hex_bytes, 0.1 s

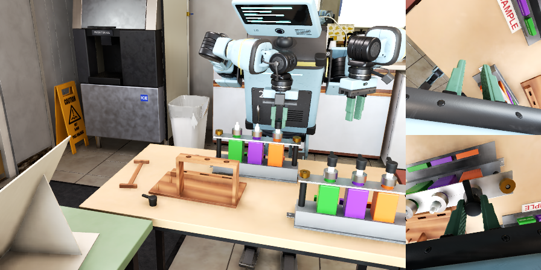R 258 378 1157, 0 100 0, 96 0 -27, 24. L 472 325 1071, 0 100 0, -89 0 -46, 27. Base. Camera 576, 0 34 94, 100 0 0

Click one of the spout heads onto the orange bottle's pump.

8018057FE800800800A64800800800800800800C1B800800800
